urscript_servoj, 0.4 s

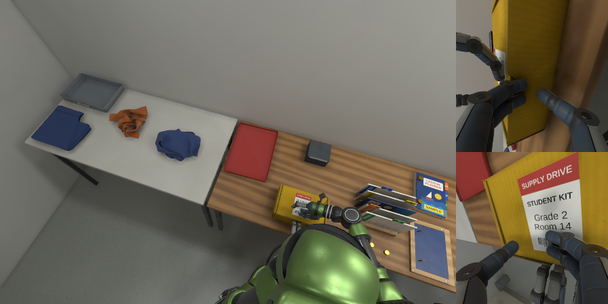R joints -38 14 65 76 -59 87, 418 238 111, -7 53 -84, 13 -83 -54, 37, tips 0 -27 146, 12 27 147, -12 27 147. L joints -23 -34 103 -17 -52 46, 353 213 58, 86 22 -47, -45 -12 -88, 13, tips 0 16 145, 12 -15 147, -12 -15 146. Torso joints 755. Base. Camera -17 338 1228, 40 28 -87, 56 -83 -1
servoj([-0.6591, 0.2482, 1.1345, 1.3242, -1.0266, 1.5205]) # right
rq_move(180) # right
set_thumb([0.000, -0.027, 0.146]) # right
set_index([0.012, 0.027, 0.147]) # right
set_middle([-0.012, 0.027, 0.147]) # right
servoj([-0.4031, -0.6001, 1.7935, -0.2954, -0.9018, 0.8039]) # left
rq_move(228) # left
set_thumb([0.000, 0.016, 0.145]) # left
set_index([0.012, -0.015, 0.147]) # left
set_middle([-0.012, -0.015, 0.146]) # left
set_torso([0.755])
set_base([0.000, 0.000, 0.0000])

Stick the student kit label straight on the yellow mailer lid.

servoj([-0.6645, 0.2408, 1.1305, 1.3210, -1.0393, 1.5153]) # right
rq_move(166) # right
set_index([0.012, 0.032, 0.148]) # right
set_middle([-0.012, 0.035, 0.149]) # right
servoj([-0.4005, -0.5996, 1.7940, -0.2938, -0.9024, 0.8002]) # left
rq_move(226) # left
set_base([0.000, 0.000, -0.0001])
